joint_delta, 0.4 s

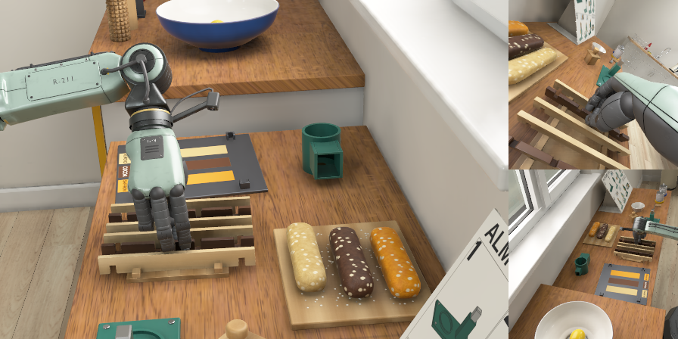R joints 10 6 93 -42 -94 88, 499 -215 842, 5 -9 -100, -20 -98 7, 3, tips 19 45 149, 31 68 150, 8 67 150, -14 48 74. Torso joints 735. Camera 384 -1215 1433, 21 88 -44, 97 -25 -4

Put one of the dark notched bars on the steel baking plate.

R502499532504477479497t501512496i499496498m500495498r500501496
